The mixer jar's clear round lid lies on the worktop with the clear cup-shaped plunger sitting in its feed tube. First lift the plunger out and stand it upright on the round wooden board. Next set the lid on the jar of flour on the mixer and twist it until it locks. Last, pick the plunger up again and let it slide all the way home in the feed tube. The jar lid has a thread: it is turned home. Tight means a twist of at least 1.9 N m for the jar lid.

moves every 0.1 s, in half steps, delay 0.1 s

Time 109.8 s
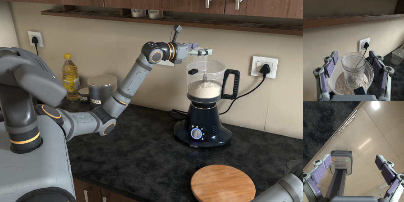C526 R584677387500600500533500406106e511648361 L545591547587511549549500413083e444645501

hold
L494496495
L483494489
L465490480
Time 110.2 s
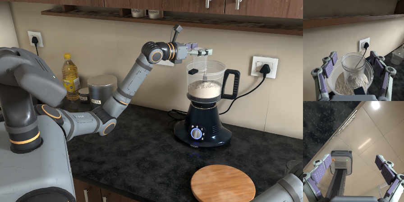C526 R584677387500600500533500406106e511648361 L545591547587511549549500413083e444645502

L440486467
L422482456
L409484449
L414486449
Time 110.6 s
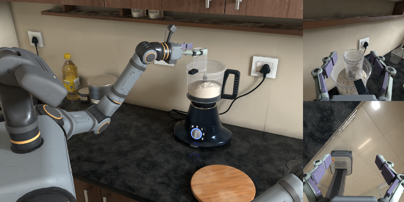C526 R584677387500600500533500406106e511648361 L536589543587511549549500413083e431644507

L429490455
L448494465
hold
L486498488
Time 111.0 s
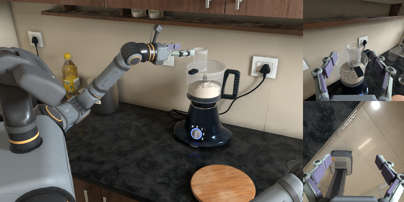C526 R584677387500600500533500406106e511648361 L525588536587510549549500413083e414635513

hold
L496498495
hold
hold
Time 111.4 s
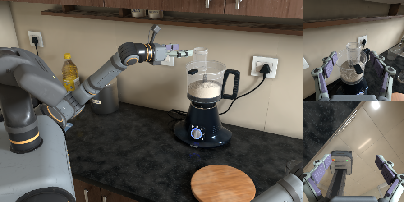C526 R584677387500600500533500406106e511648361 L524588536587511549549500413083e412633514

hold
hold
hold
hold
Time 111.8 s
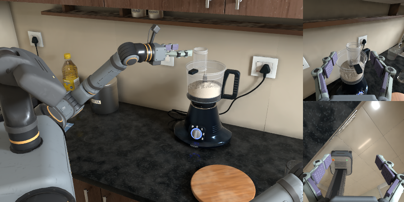C526 R584677387500600500533500406106e511648362 L524588536587511549549500413083e412633514

hold
hold
hold
hold
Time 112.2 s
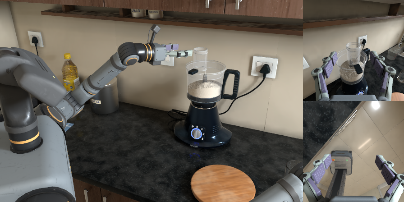C526 R584677387500600500533500406106e511648362 L524588536587511549549500413083e412633514

hold
hold
hold
hold
